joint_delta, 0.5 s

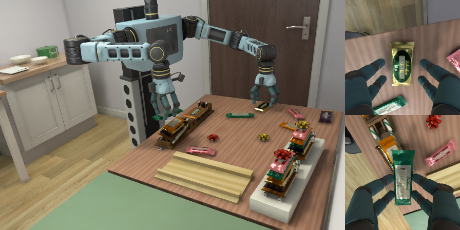R joints 105 67 -105 104 -85 88 -135, 465 -321 130, 1 0 -100, 99 -15 1, 30, tips 18 -22 131, 19 25 131, -19 24 131, -19 -22 131. L joints 70 29 -72 70 -109 91 43, 571 178 32, 1 0 -100, 100 8 1, 63, tips 18 39 131, 19 -40 131, -19 -40 131, -19 39 131. Torso joints 643. Base. Camera 1193 -928 544, -69 60 -41, 68 72 -8

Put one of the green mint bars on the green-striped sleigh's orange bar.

R480488504546493485319486t500507498i500487497m500487497r500512496 L500501500501500500499499t500501500i500500500m500500500r500500500 B500500500
